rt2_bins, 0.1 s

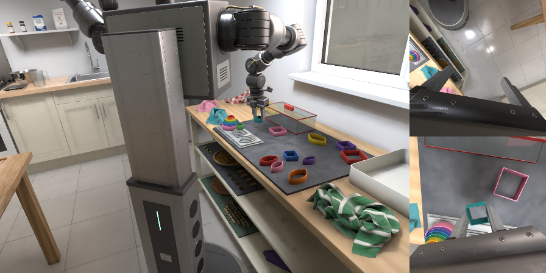R 580 -178 94, 14 -6 -99, -43 -90 -1, 40. L 379 507 499, 0 0 -100, 0 100 0, 110. Base. Camera -730 -452 589, 83 38 -40, 39 -92 -8

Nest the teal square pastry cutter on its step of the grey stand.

0 119 136 132 128 127 117 175 128 128 128 128 128 128 0 128 128 128
